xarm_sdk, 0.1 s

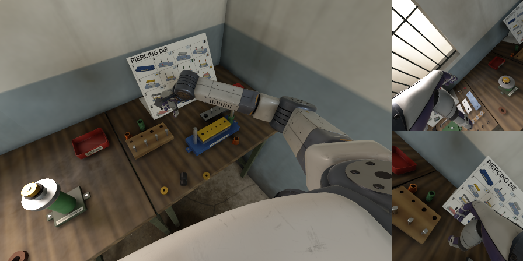R 626 -139 973, 2 0 -100, 96 28 2, 43, tips 15 17 125, 24 75 125, 6 76 125, -10 40 66, -22 39 59. L 357 514 1380, 0 0 -100, -100 0 0, 96, tips 15 12 123, 21 -106 124, 4 -106 125, -13 -107 122, -28 -104 102. Base. Head -24 53. Camera 117 -30 1512, 55 -24 -80, -41 -91 0
right.set_servo_cartesian([625.7, -139.1, 972.7, 179.1, 0.2, 106.3])
right.set_gripper_position(383)
right.move_thumb(15.1, 17.3, 124.6)
right.move_index(23.9, 75.3, 125.2)
right.move_middle(6.4, 75.8, 125.4)
right.move_ring(-9.8, 39.9, 65.8)
right.move_little(-21.6, 38.7, 59.2)
left.set_servo_cartesian([357.4, 514.3, 1379.6, 179.9, 0.1, -90.0])
left.set_gripper_position(850)
left.move_thumb(15.0, 12.0, 123.1)
left.move_index(21.1, -105.7, 124.2)
left.move_middle(4.0, -106.2, 125.3)
left.move_ring(-12.6, -106.9, 121.5)
left.move_little(-28.2, -104.4, 102.2)
base.move(0.0, 0.0, 0.0)
head.move(-24.1, 53.3)

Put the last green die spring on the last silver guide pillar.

right.set_servo_cartesian([647.4, -83.1, 961.7, 179.1, 0.2, 112.3])
right.set_gripper_position(382)
right.move_thumb(15.2, 17.7, 124.1)
right.move_index(23.9, 74.5, 125.3)
right.move_middle(6.4, 76.0, 125.2)
right.move_ring(-9.8, 39.9, 65.9)
right.move_little(-21.4, 38.7, 59.2)
left.set_servo_cartesian([357.5, 514.5, 1379.8, 180.0, 0.0, -90.0])
